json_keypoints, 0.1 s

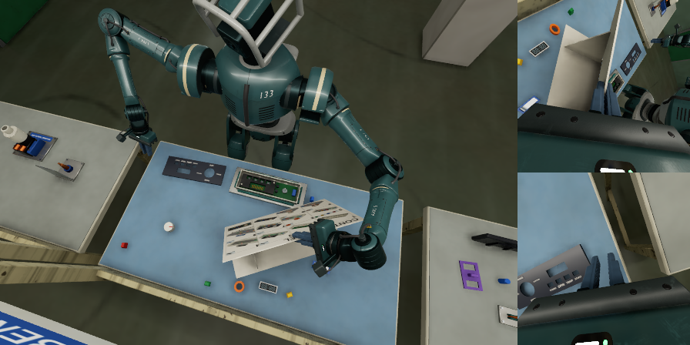R 277 -449 925, 34 -5 -94, -16 -99 0, 16. L 502 258 1160, -7 -68 -73, -74 -46 49, 3. Base. Camera 627 195 1873, -37 -13 -92, -27 96 -2
{"right": {"points": [236.8, -442.7, 1037.5, 280.1, -431.3, 924.7, 274.4, -466.6, 924.7]}, "left": {"points": [510.3, 339.3, 1248.3, 493.5, 253.1, 1165.7, 510.3, 263.4, 1154.6]}, "base": [0.0, 0.0, 0.000]}

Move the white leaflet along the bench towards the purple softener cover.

{"right": {"points": [236.7, -442.7, 1037.5, 280.1, -431.5, 924.7, 274.4, -466.7, 924.7]}, "left": {"points": [487.8, 395.2, 1248.6, 483.0, 307.8, 1165.9, 496.7, 318.9, 1155.9]}, "base": [-0.1, 0.1, 0.000]}
